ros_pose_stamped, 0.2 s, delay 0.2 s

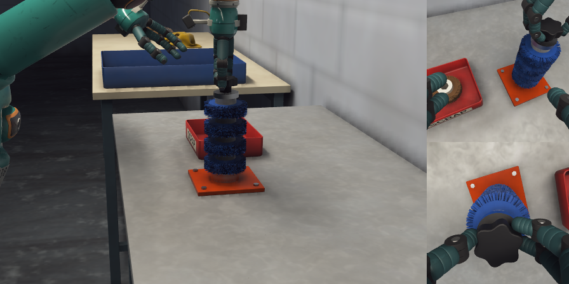R 587 -100 224, -2 -1 -100, 32 95 -1, 35, tips 0 -27 145, 12 22 145, -12 27 146. L 511 54 258, 66 -39 -65, -51 -86 0, 104, tips 0 61 146, 12 -60 147, -12 -60 147. Base. Camera 222 -1274 464, 27 92 -29, 96 -28 0
right_pose: {position: {x: 0.5869, y: -0.1000, z: 0.2245}, orientation: {x: -0.163, y: -0.987, z: 0.005, w: 0.009}}
right_gripper: {position: 0.0348}
right_thumb: {thumb_x: 0.0000, thumb_y: -0.0273, thumb_z: 0.1448}
right_index: {index_x: 0.0115, index_y: 0.0219, index_z: 0.1455}
right_middle: {middle_x: -0.0115, middle_y: 0.0272, middle_z: 0.1461}
left_pose: {position: {x: 0.5114, y: 0.0544, z: 0.2583}, orientation: {x: 0.876, y: -0.237, z: 0.404, w: 0.112}}
left_gripper: {position: 0.1036}
left_thumb: {thumb_x: 0.0000, thumb_y: 0.0609, thumb_z: 0.1458}
left_index: {index_x: 0.0115, index_y: -0.0599, index_z: 0.1470}
left_middle: {middle_x: -0.0115, middle_y: -0.0597, middle_z: 0.1469}
base: {forward: 0.0000, left: 0.0000, turn_left: 0.000}

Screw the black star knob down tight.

right_pose: {position: {x: 0.5901, y: -0.1009, z: 0.2244}, orientation: {x: -0.157, y: -0.988, z: 0.003, w: 0.005}}
right_gripper: {position: 0.0339}
right_thumb: {thumb_x: 0.0000, thumb_y: -0.0284, thumb_z: 0.1449}
right_index: {index_x: 0.0115, index_y: 0.0229, index_z: 0.1455}
right_middle: {middle_x: -0.0115, middle_y: 0.0283, middle_z: 0.1461}
left_pose: {position: {x: 0.5125, y: 0.0543, z: 0.2580}, orientation: {x: 0.876, y: -0.237, z: 0.404, w: 0.112}}
left_gripper: {position: 0.1041}
left_thumb: {thumb_x: 0.0000, thumb_y: 0.0608, thumb_z: 0.1459}
left_index: {index_x: 0.0115, index_y: -0.0603, index_z: 0.1469}
left_middle: {middle_x: -0.0115, middle_y: -0.0601, middle_z: 0.1468}
base: {forward: -0.0001, left: 0.0001, turn_left: 0.000}
